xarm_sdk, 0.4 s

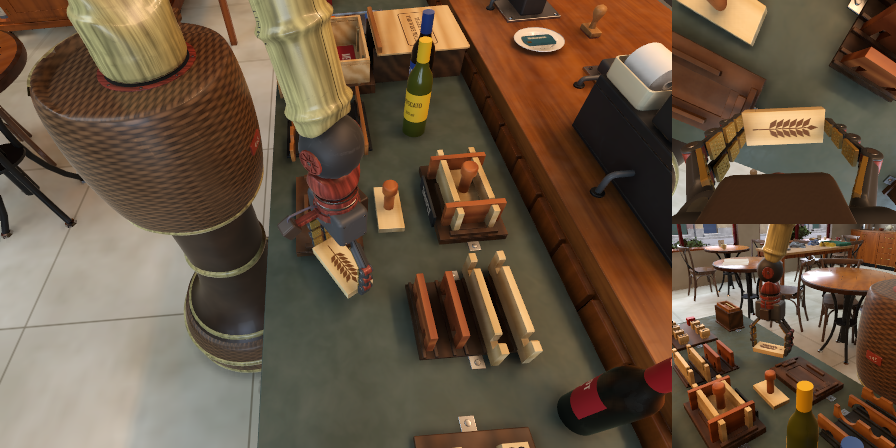R 425 -268 56, 1 -1 -100, 65 -76 1, 118. Camera 490 -616 645, -12 59 -80, 99 12 -6
arm.set_servo_cartesian([425.5, -268.2, 55.8, 179.2, 0.1, 40.5])
arm.set_gripper_position(757)

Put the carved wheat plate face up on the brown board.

arm.set_servo_cartesian([390.9, -167.5, 64.6, 179.6, -0.3, 17.7])
arm.set_gripper_position(682)
